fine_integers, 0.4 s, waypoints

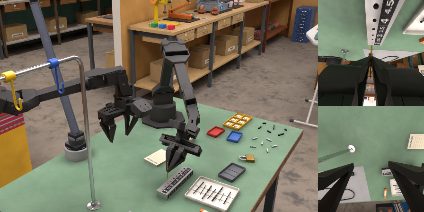R 290 -51 208, -2 -4 -100, 3 100 -4, 66. L 409 48 83, 5 -81 -58, 100 6 1, 2. Camera 982 -737 734, -56 72 -40, 79 62 0
28997,-5134,20770,-452,-31224,632,6600,40863,4759,8349,15895,16840,-8140,176

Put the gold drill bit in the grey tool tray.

29005,-5127,20765,-448,-31230,639,6600,44797,11418,9793,18967,19352,-5380,0
